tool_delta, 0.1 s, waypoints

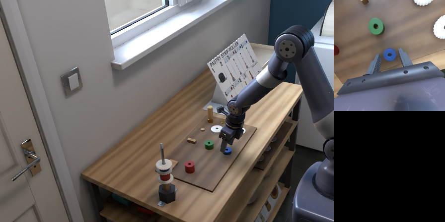R 168 940 1203, -19 97 15, 63 0 78, 51. Base. Camera 984, -5 53 85, 100 9 0

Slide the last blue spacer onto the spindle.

R499499510500500500500 B500501500
